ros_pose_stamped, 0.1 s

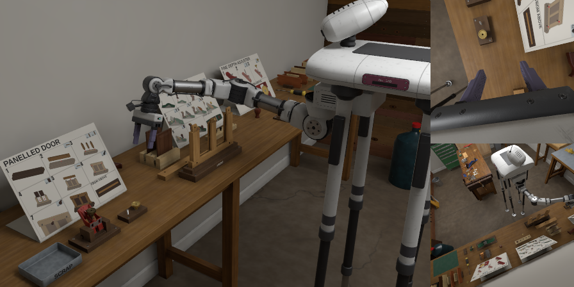R 791 380 222, 1 34 -94, 100 -2 0, 65. Base. Camera -325 1567 931, 51 -76 -41, -83 -55 0
pose: {position: {x: 0.7912, y: 0.3796, z: 0.2219}, orientation: {x: -0.703, y: -0.690, z: -0.124, w: 0.122}}
gripper: {position: 0.0646}
base: {forward: 0.0000, left: 0.0000, turn_left: 0.000}

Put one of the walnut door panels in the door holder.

pose: {position: {x: 0.7916, y: 0.3795, z: 0.2217}, orientation: {x: -0.703, y: -0.689, z: -0.124, w: 0.122}}
base: {forward: 0.0166, left: -0.0332, turn_left: 0.000}
